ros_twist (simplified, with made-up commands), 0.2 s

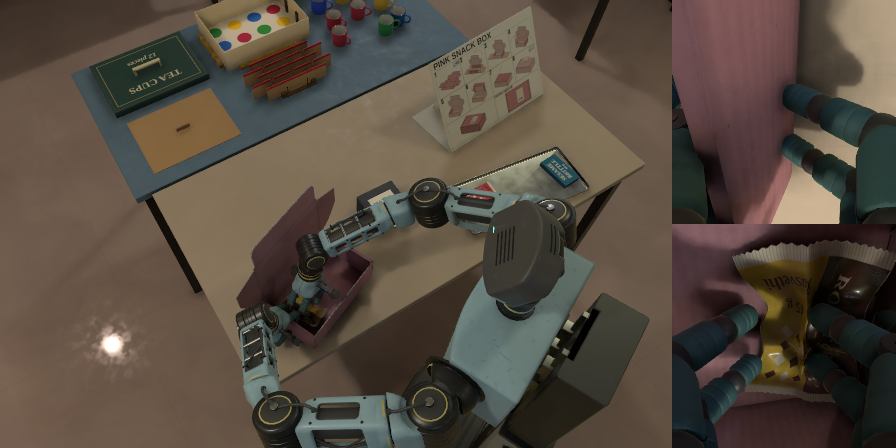R 509 75 790, 0 20 -98, -4 98 20, 30, tips 19 -23 131, 19 23 131, -19 23 131, -19 -23 131. L 515 160 786, 1 -36 -93, -1 93 -36, 5, tips 18 6 126, 19 -16 128, -19 -16 128, -19 5 125. Base. Camera 43 522 2224, 33 -41 -85, -81 -59 -2

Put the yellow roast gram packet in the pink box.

right_twist: {linear: {x: 0.000, y: -0.005, z: 0.117}, angular: {x: 0.03, y: -0.23, z: 0.00}}
right_gripper: {position: 0.055}
right_thumb: {thumb_x: 0.000, thumb_y: -0.083, thumb_z: 0.001}
right_index: {index_x: 0.000, index_y: 0.095, index_z: 0.000}
right_middle: {middle_x: 0.000, middle_y: 0.082, middle_z: 0.001}
right_ring: {ring_x: 0.000, ring_y: -0.082, ring_z: 0.002}
left_twist: {linear: {x: 0.000, y: 0.000, z: 0.000}, angular: {x: 0.00, y: 0.00, z: 0.00}}
left_gripper: {position: 0.000}
left_thumb: {thumb_x: 0.000, thumb_y: 0.000, thumb_z: 0.000}
left_index: {index_x: 0.000, index_y: 0.000, index_z: 0.000}
left_middle: {middle_x: 0.000, middle_y: 0.000, middle_z: 0.000}
left_ring: {ring_x: 0.000, ring_y: 0.000, ring_z: 0.000}
cmd_vel: {linear: {x: 0.000, y: 0.000}, angular: {z: 0.00}}
